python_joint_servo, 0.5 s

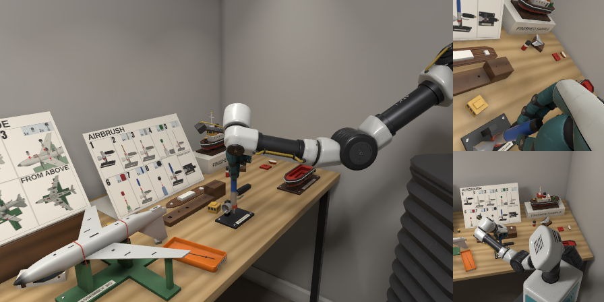R joints 47 -3 55 -40 -105 91, 570 -312 156, 0 0 -100, -15 -99 0, 9, tips 14 33 124, 24 57 125, 6 58 125, -10 43 56, -22 42 51. Torso joints 399. Base. Camera 641 625 538, -5 -95 -31, -100 5 0
arm.servo_j([0.818, -0.047, 0.966, -0.692, -1.835, 1.591])
arm.gripper.move(0.009)
arm.move_thumb(0.014, 0.033, 0.124)
arm.move_index(0.024, 0.057, 0.125)
arm.move_middle(0.006, 0.058, 0.125)
arm.move_ring(-0.010, 0.043, 0.056)
arm.move_little(-0.022, 0.042, 0.051)
torso.move(0.399)
base.move(0.000, 0.000, 0.000)

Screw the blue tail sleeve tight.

arm.servo_j([1.070, -0.027, 0.501, -0.543, -1.946, 2.146])
arm.gripper.move(0.000)
arm.move_thumb(0.016, 0.048, 0.119)
arm.move_index(0.022, 0.049, 0.122)
arm.move_middle(0.005, 0.050, 0.122)
arm.move_little(-0.021, 0.041, 0.051)
